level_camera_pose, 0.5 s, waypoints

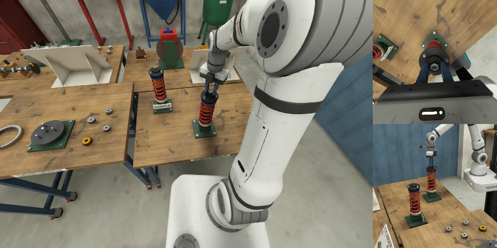R 117 457 519, 0 100 0, 84 0 -55, 29. Camera 784, 0 82 58, 100 0 0
R529614380500600500584500445029

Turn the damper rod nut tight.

R529614380500600500584500445000
